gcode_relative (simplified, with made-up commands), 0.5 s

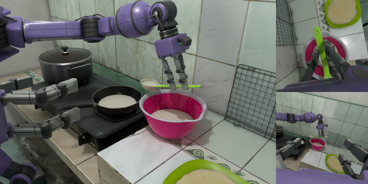R 521 -306 1116, 56 82 -7, 83 -56 2, 128. L 820 76 963, 28 -19 -94, -69 -72 -6, 21. Camera 698 -708 1313, -4 89 -45, 100 4 0

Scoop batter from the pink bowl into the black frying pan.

T1 G91 G1 X0.1 Y0.2 Z0.0
T2 G91 G1 X-39.8 Y96.7 Z-19.2 A2.1 B-2.6 C16.4 S0.0
